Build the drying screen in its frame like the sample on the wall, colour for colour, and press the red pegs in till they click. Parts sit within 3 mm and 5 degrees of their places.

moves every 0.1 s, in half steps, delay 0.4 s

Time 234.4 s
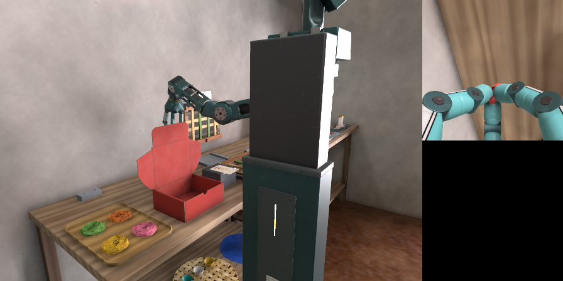C513 R456562584484598513516516403003t500491652i509505651m491505651e521535529

Ri489497494m510497495 B530500499
Ri489498495m510497495 B522500499
Ri489498495m510497495 B514500500
Ri489498495m510497495
Ri489497494m510497495
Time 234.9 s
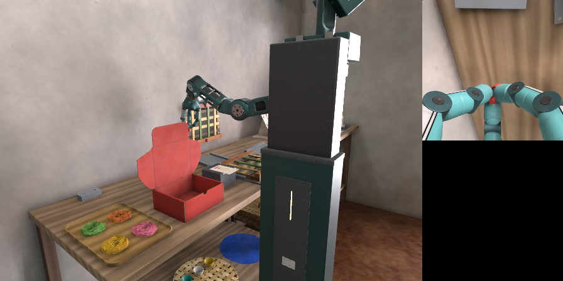C513 R471562602484598513516516403003t500491652i509505651m491505651e534535544

Ri489497494m510497495
Ri489497494m510497495
Ri489498495m510497495
Ri489498495m510497495
Ri489498495m510497495
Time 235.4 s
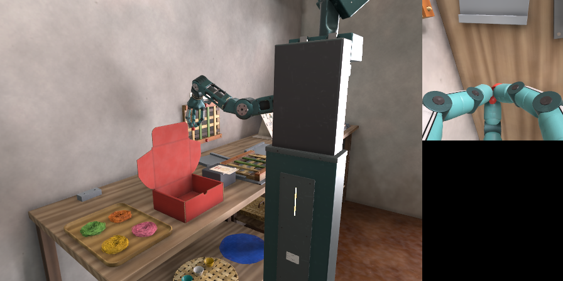C513 R476562607484598514516516403003t500491652i509505651m491505651e538535549

Ri489498494m510497495
Ri489497494m510497495
Ri489497494m510497495
Ri489498495m510497495
R500506497500498500500i490498495m510497495
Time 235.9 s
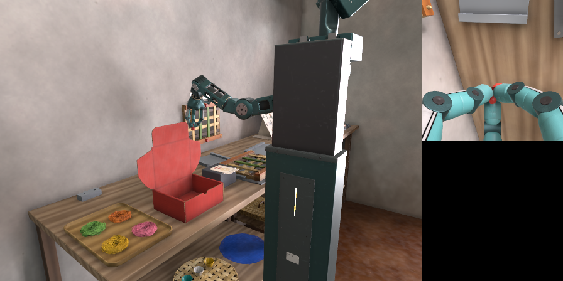C513 R475562607484598514516516403003t500491652i509505651m491505651e538535549

R499518492503492500500i490498495m510497495
R495544478508478496500i489498495m510497495
R492566465514466496500i489497495m510497495
R489584450517454495500i489498495m510497495
R490590443520446498500i489497494m510497495
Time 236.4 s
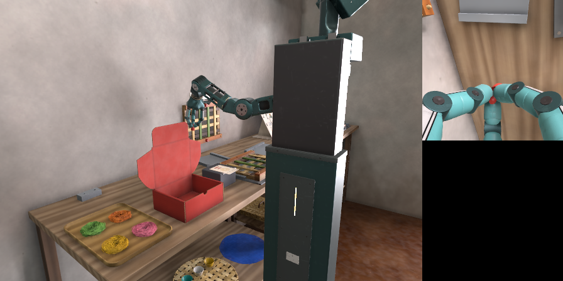C513 R475562606484598514516516403003t500491652i509505651m491505651e538536549

R490592443520446501500i489497494m510497495
R492594450517452501500i489497494m510497495
R493596464512464502500i490498495m510497495
R495594478509478502500i490498495m510497495
R498588490504488501500i489498495m510497495
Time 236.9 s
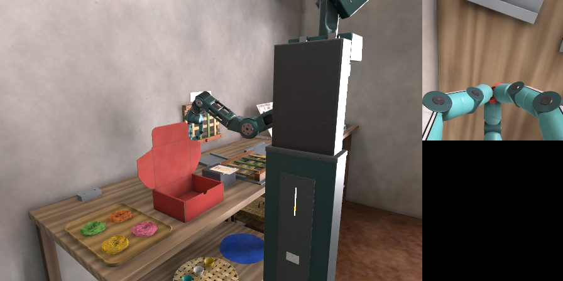C513 R473582595480596521552529420003t500491652i509505651m491505651e547564539

R499576494i489498495m510497495
R501554498499500502500i489498495m510497495
R500532500i489498495m510497495
R502518501i489498495m510497495
R502510501t500504498i489498495m510497495
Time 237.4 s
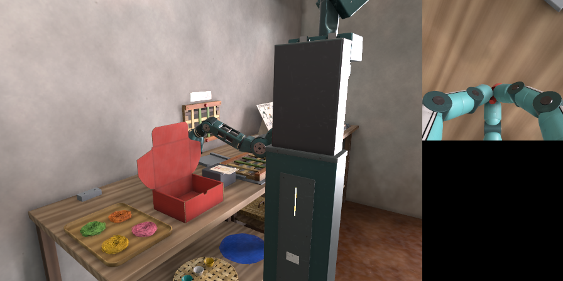C513 R471607588474593524570536438003t500491652i509505651m491505651e556576533

R500508500i489498495m510497495
R500506500i489498494m510497495
Ri489498494m510497495
R500500500i489498494m510497495
R500500500i489498495m510497495
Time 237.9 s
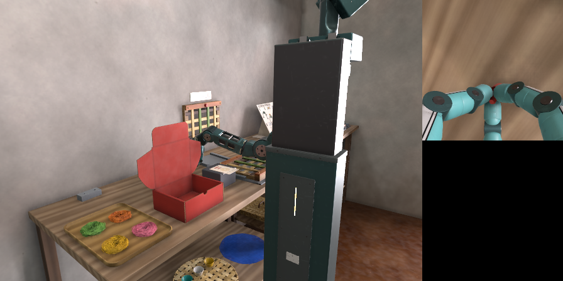C513 R471614588473593524569536437003t500491652i509505651m491505651e557577533

Rt500503499i492498497m507498497
Rt500501500i497499499m503499499
Rt500499500i500500499m499500500
Rt500499500i501501500m499501500
Rt500498499i501501499m498501499
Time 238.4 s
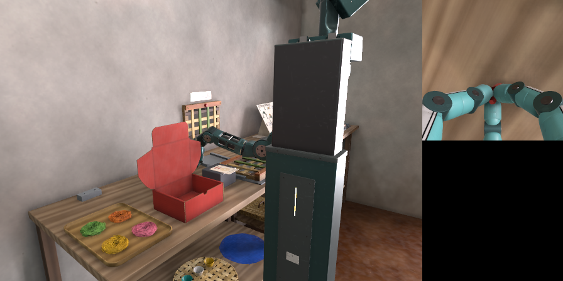C513 R471615588473593524569536437003t500491652i509505651m491505651e557577533

Rt500497500i502501500
Rt500493500i505503500m495503500
Rt500488501i510506501m490506501
Ri508505501m492505501
Rt500493500
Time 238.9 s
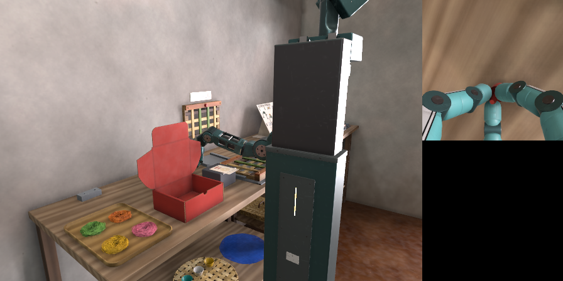C513 R471615588473593524569536437007t500489652i511506652m489506652e557577533

Rm498501501
Rt500499500i501501500
Rm499501500
hold
hold
